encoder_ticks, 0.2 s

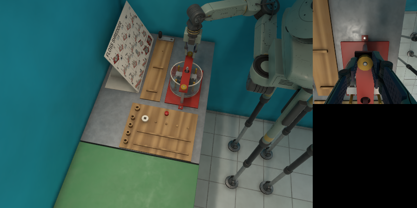R joints 92 111 -73 119 -63 94 122, 570 -175 957, 0 0 -100, -100 1 0, 27. Torso joints 608. Base. Camera 534 832 2009, 11 -52 -84, -98 -21 0
3096,3308,1217,3405,1326,3115,3431,27,608,0,0,2048

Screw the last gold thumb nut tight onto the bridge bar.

3101,3319,1213,3405,1333,3104,3744,18,608,0,0,2048
